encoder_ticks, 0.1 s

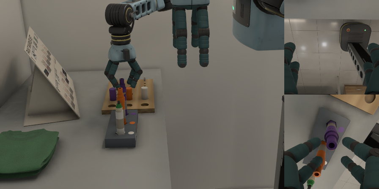R joints 71 34 -83 100 -106 89 42, 455 -102 149, 0 0 -100, -92 -39 0, 33, tips 19 -25 131, 19 25 131, -19 24 131, -19 -24 131. L joints 114 97 -82 132 -70 115 -51, 292 361 377, 0 0 -100, 0 -100 0, 112, tips 19 66 131, 19 -66 131, -19 -66 131, -19 66 131. Torso joints 791. Base. Camera 362 1048 560, 3 -93 -37, -100 -2 -4
2854,2435,1105,3186,839,3063,2527,33,19,-25,131,19,25,131,-19,24,131,-19,-24,131,3350,3152,1109,3550,1255,3358,1472,112,19,66,131,19,-66,131,-19,-66,131,-19,66,131,791,0,0,2048

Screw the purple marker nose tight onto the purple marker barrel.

2875,2467,1076,3221,857,3040,2100,33,19,-24,131,19,25,131,-19,24,131,-19,-24,131,3350,3152,1110,3550,1255,3358,1472,112,19,66,131,19,-66,131,-19,-66,131,-19,66,131,791,0,0,2048
